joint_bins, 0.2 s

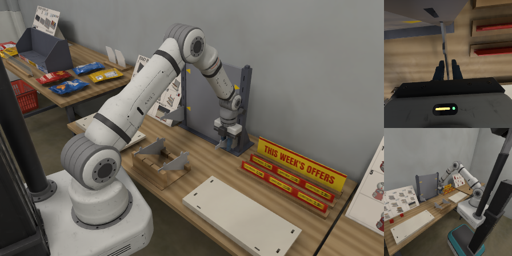R joints -15 52 91 0 37 1, 630 149 84, 0 0 -100, 24 -97 0, 18. Torso joints 515. Base. Camera -27 -592 810, 46 71 -54, 84 -54 0

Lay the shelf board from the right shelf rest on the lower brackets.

128 114 151 128 118 128 72 128 128 128 128
